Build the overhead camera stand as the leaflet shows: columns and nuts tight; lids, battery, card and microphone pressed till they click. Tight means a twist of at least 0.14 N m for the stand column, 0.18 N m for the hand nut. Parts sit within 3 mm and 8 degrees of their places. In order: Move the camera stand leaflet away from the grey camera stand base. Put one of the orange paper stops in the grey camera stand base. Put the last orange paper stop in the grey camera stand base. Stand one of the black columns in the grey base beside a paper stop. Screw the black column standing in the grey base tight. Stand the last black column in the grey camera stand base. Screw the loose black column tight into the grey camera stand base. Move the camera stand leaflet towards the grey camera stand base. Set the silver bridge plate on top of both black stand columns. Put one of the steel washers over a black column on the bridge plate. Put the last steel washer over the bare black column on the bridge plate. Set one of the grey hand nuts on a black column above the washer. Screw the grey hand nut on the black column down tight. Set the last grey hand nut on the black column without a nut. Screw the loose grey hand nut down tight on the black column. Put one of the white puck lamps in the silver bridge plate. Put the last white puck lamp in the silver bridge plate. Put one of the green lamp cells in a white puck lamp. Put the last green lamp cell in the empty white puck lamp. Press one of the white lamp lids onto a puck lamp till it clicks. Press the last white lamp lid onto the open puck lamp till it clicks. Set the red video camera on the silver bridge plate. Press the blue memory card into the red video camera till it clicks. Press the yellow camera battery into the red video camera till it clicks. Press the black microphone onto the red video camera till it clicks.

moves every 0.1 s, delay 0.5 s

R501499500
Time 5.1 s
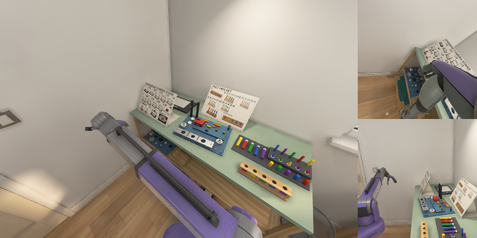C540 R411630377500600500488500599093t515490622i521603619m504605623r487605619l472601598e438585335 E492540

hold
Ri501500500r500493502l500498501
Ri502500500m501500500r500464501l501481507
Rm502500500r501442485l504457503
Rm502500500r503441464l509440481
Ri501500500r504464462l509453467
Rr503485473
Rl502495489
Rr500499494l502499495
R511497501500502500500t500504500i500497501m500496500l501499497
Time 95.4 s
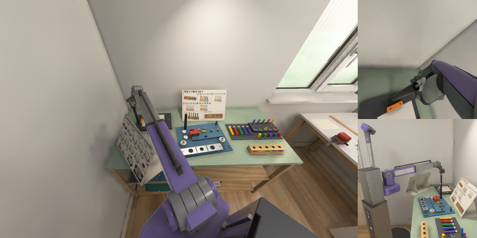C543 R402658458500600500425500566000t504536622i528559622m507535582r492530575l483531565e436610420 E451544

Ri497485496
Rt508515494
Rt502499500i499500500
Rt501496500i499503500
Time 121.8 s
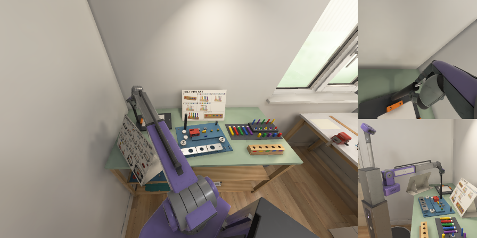C543 R402659458500600500425500566009t516527621i516568623m507534582r492530575l483531565e436610420 E451544

Rt511515497i493486496
Rt511509498i494489497
Rt511510497
Rt512510497i494490497
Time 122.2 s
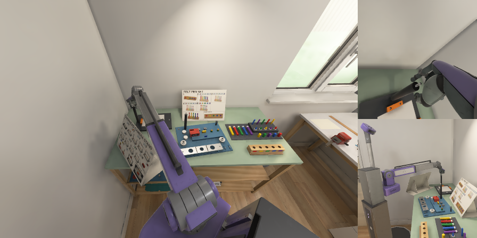C543 R402659458500600500425500566000t501533622i530562623m507534582r492530575l483531565e436610420 E451544

Rt513511496i494490496
Rt513512495i494489496
Rt513513494i495487495
Rt511514494i496485496
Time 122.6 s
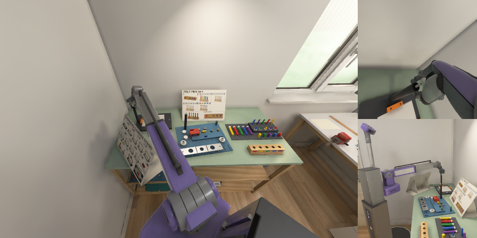C543 R401659458500600500425500566000t504536622i527558622m507535582r492530575l483531565e436610420 E451544

hold
Rt507515494
Rt502498499i499502500
Rt501495499i499505500
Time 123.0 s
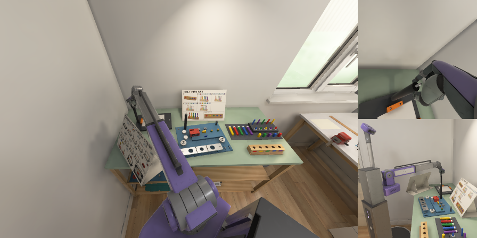C543 R402659458500600500425500566000t508534622i522563623m507534582r492530575l483531565e437610420 E451544

Rt499496500i499505500
Rt494498500i505502500
Rt487502500i511498499
Rt485506500i514494499
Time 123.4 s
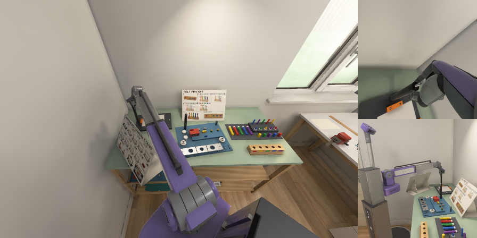C543 R402659458500600500425500566003t516531622i516563622m507534582r492530575l483531565e437610420 E451544

Rt490508500i510493500
Rt498509499i502492499
Rt507512498i495488497
Rt511514497i493486496
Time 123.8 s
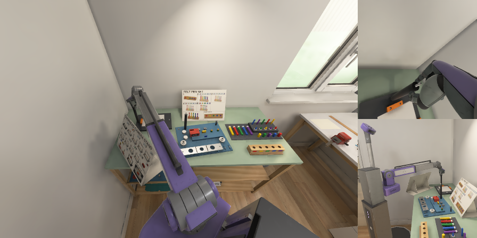C543 R402659458500600500425500566009t515527622i517568623m507534582r492530575l483531565e436610420 E451544

Rt511509499i494489497
Rt511509498
Rt511510497i494490497
Rt512510496i494489496
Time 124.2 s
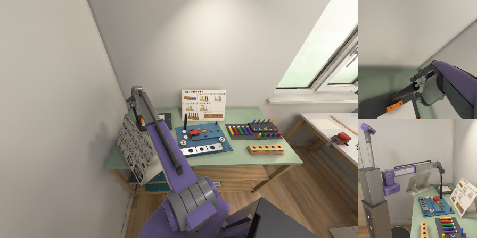C543 R402659458500600500425500566000t501534622i530560622m507534582r492530575l483531565e436610420 E451544

Rt512511496i494488496
Rt512512495i494487496
Rt512513494
Ri496485496
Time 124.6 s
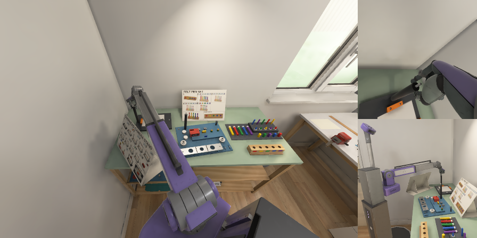C543 R402659458500600500425500566000t505536622i527559622m507535582r492530575l483531565e436610420 E451544

Rt509515494
Rt503499500i498501500
Rt501497499i499504500
Rt500496499i499505500
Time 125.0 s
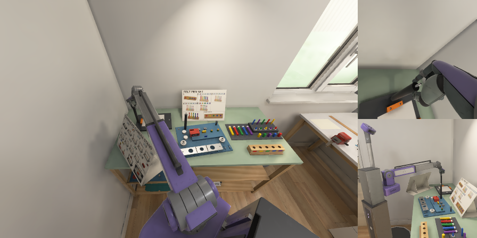C543 R402659458500600500425500566001t509533622i522563623m507534582r492530575l483531565e436610420 E451544

Rt497497500i503503500
Rt490500500i509500500
Rt485504500i513496500
Rt486507500i512493500
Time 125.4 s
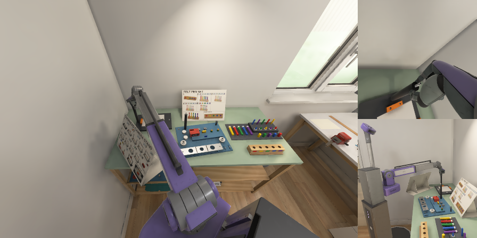C543 R402659458500600500425500566003t516531622i515564622m507534582r492530575l483531565e437610420 E451544

Rt494508500i505492499
Rt504511499i498489498
Rt510514497i493486496
Rt513511498
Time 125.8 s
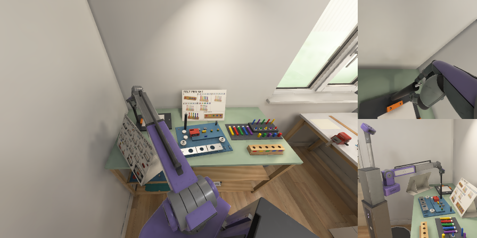C543 R402659458500600500425500566009t513527622i519568623m507534582r492530575l483531565e436610420 E451544

hold
Ri495490497
Rt511510497i494489497
Rt512511496i493488496
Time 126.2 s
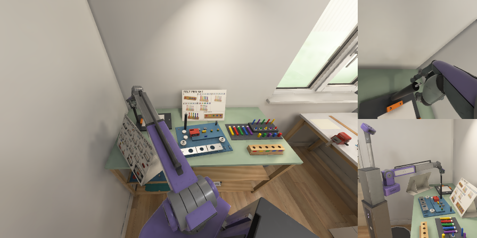C543 R402659458500600500425500566000t501535622i529559622m507535582r492530575l483531565e436610420 E451544

Rt512511495
Rt512513494i495487495
Rt511514494i496486496
hold
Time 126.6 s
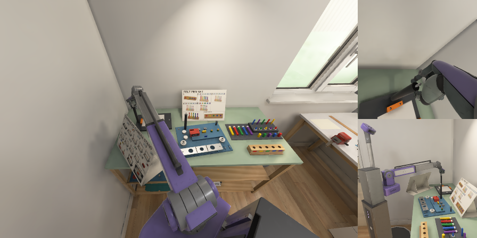C543 R402659458500600500425500566000t505536622i527560622m507535582r492530575l483531565e437610420 E451544

R501499499t504500499i498500500
Rt502497499i499502500
Rt501495500i499504500
Rt499497500i500503500
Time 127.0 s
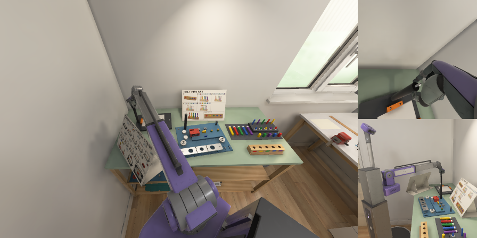C543 R402659458500600500425500566001t511532622i520563623m507534582r492530575l483531565e436610420 E451544

Rt492499500i506501500
Rt487503500i512497500
Rt486506500i514494500
Rt491508499i509493499
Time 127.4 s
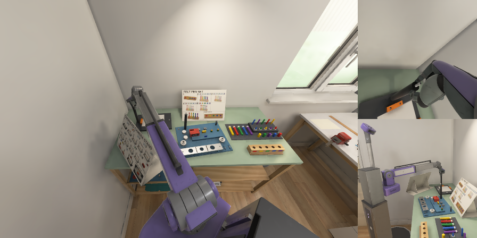C543 R402659458500600500425500566005t516530622i516565623m507534582r492530575l483531565e437610420 E451544

Rt500510499i501491498
Rt508513498i494487497
Rt511514497i492486496
Rt511509498i494489497
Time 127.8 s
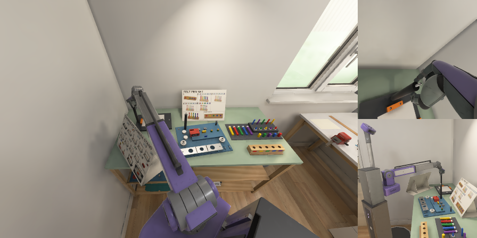C543 R402659458500600500425500566008t509528622i522567623m507534582r492530575l483531565e436610420 E451544

Rt512509498i495490497
Rt512510497i495489497
Rt512511496i494489496
Rt512512495i494489496
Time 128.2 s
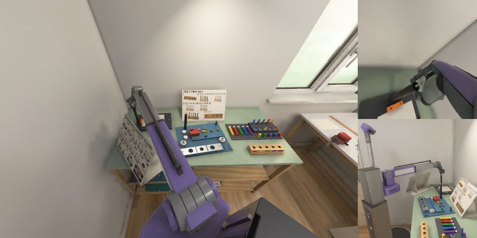C543 R402659458500600500425500566000t503536621i529559622m507535582r492530575l483531565e436610420 E451544

Rt512513495i494487496
Rt511514494
Ri497485496
Rt508515494
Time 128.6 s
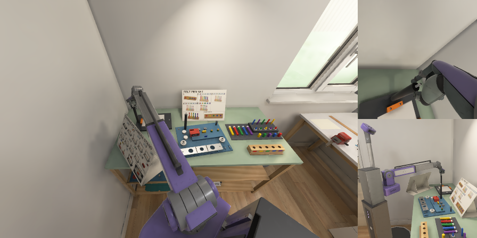C543 R402659458500600500425500566000t505535622i526559622m507535582r492530575l483531565e436610420 E451544

Rt503498500i498501500
Rt501496499i498505500
Rt500496499i499505500
Rt495497500i504503500
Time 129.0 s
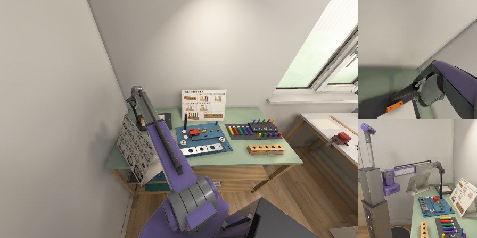C543 R402659458500600500425500566002t513532622i519564623m507534582r492530575l483531565e437610420 E451544

Rt489501500i510499500
Rt485505500i514495500
Rt487507500i511493500
Rt496509500i504492499
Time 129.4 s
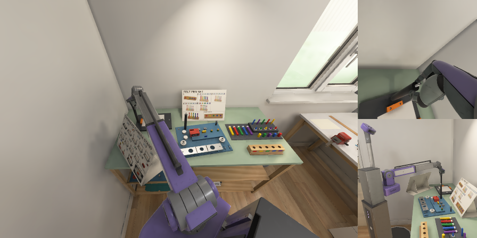C543 R402659458500600500425500566006t517530622i515566623m507534582r492530575l483531565e437610420 E451544

Rt505512499i496488498
Rt511515497i493485496
Rt513510498i494489497
hold
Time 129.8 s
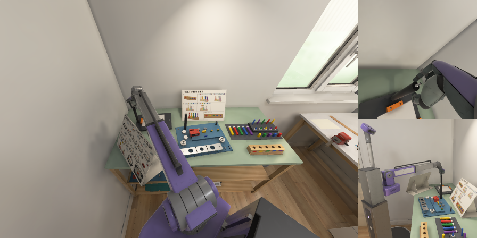C543 R402659458500600500425500566006t506529622i525567623m507534582r492530575l483531565e436610420 E451544

Rt511510497i494490497
Rt512511496
Rt513511495i494489496
Rt513512495i494489496
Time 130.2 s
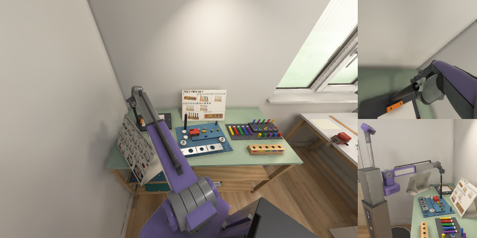C543 R401659458500600500425500566000t503536622i528558622m507535582r492530575l483531565e436610420 E451544

Rt513513495
Rt511514494i496485496
hold
Rt502499499i497500500
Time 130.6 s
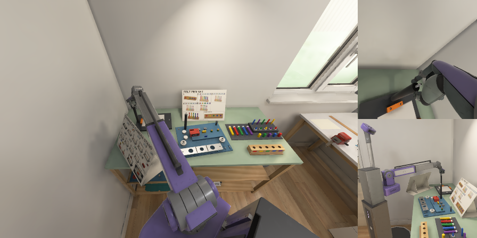C543 R401659458500600500425500566000t505534622i525559622m507534582r492530575l483531565e436610420 E451544

Rt501497499i499504500
Rt501496499i499505500
Rt498497500i502503500
Rt491499500i508500500
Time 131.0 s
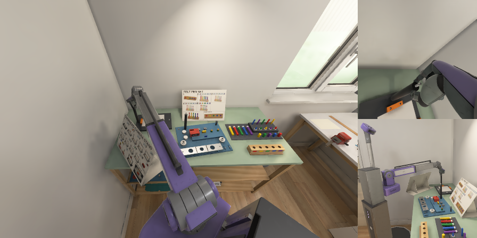C543 R402659458500600500425500566002t514532622i518564623m507534582r492530575l483531565e437610420 E451544

Rt486504500i513496500
Rt486507500i513493500
Rt493508500i507493499
Rt502510499i499490498
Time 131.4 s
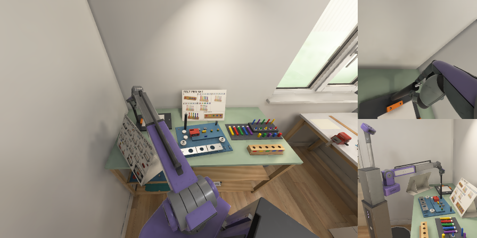C543 R402659458500600500425500566007t517529621i515567623m507534582r492530575l483531565e437610420 E451544

Rt509513498i493487497
Rt510514497i492486496
Rt511509498i494490497
hold
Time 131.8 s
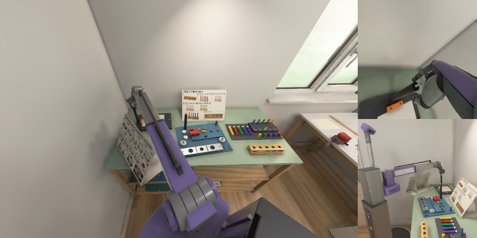C543 R402659458500600500425500566004t503531621i528564623m507534582r492530575l483531565e436610420 E451544

Rt512510497i495490497
Rt512510496i494489496
Rt513511496
Rt514512495i495488496
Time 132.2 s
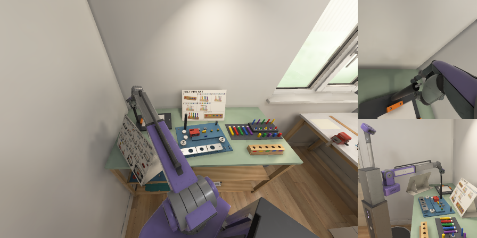C543 R401659458500600500425500566000t503536622i527558622m507535582r492530575l483531565e436610420 E451544

R502499500i495487496
Rt515513495
hold
Rt509508497i500489498
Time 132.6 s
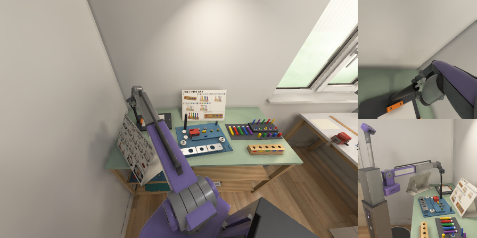C543 R401659458500600500425500566000t505535621i524561622m507534581r492530575l483531565e436610420 E451544

Rt507499499i500499499
Rt506493500i499505500
Rt506493501
hold
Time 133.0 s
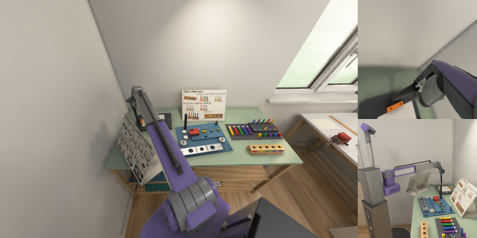C543 R402659459500600500425500566000t508534621i517564623m507534582r492530575l483531565e437610420 E451544

Rt500498500
Rt499500500i501501500
Rt500500501i500499500
Rt499500500i499500500m500501503r500501501l500500501
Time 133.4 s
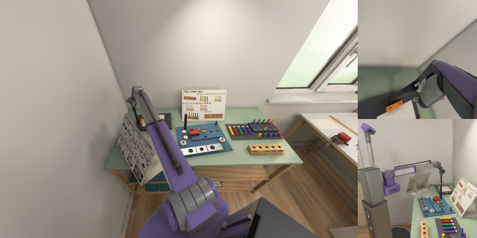C543 R402659458500600500425500566004t514531621i515565623m507534582r492530575l483531565e437610420 E451544

Rt499500500i499500500m499502505r499502503l500501506
Ri500501500l500502506
R501494500t499498500i500502500
R501485500t499496500i500504500
R501476499i500503500
R500473498t500498500
